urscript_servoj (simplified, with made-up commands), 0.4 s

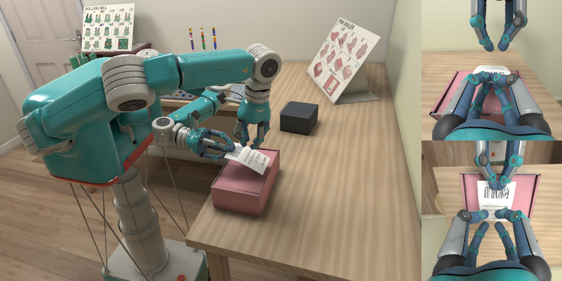R joints 119 29 -109 54 138 -90 -1, 534 -96 180, -17 1 -99, 75 65 -12, 20, tips 0 -17 123, 16 0 123, 0 17 123, -17 0 123. L joints 80 8 -79 106 -7 -107 -132, 473 -81 137, 98 -10 -15, 3 -71 70, 0, tips 0 7 123, 7 0 123, 0 -6 123, -6 0 123. Torso joints 379. Base. Camera 695 -752 609, -33 79 -52, 94 31 -11
right: servoj([2.0715, 0.5040, -1.9048, 0.9490, 2.4083, -1.5741, -0.0133])
right: rq_move(215)
right: set_thumb([0.000, -0.017, 0.123])
right: set_index([0.016, 0.000, 0.123])
right: set_middle([0.000, 0.017, 0.123])
right: set_ring([-0.017, 0.000, 0.123])
left: servoj([1.3934, 0.1389, -1.3827, 1.8491, -0.1246, -1.8628, -2.3090])
left: rq_move(255)
left: set_thumb([0.000, 0.007, 0.123])
left: set_index([0.007, 0.000, 0.123])
left: set_middle([0.000, -0.006, 0.123])
left: set_ring([-0.006, 0.000, 0.123])
set_torso([0.379])
set_base([0.000, 0.000, 0.0000])

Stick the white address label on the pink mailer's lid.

right: set_thumb([0.000, -0.017, 0.122])
right: set_index([0.016, 0.000, 0.124])
left: servoj([1.3970, 0.1114, -1.3852, 1.8147, -0.1251, -1.8561, -2.3053])
left: set_thumb([0.000, -0.004, 0.116])
left: set_index([-0.008, 0.001, 0.113])
left: set_middle([-0.001, 0.015, 0.109])
left: set_ring([0.010, 0.000, 0.112])
set_base([0.000, 0.000, 0.0002])
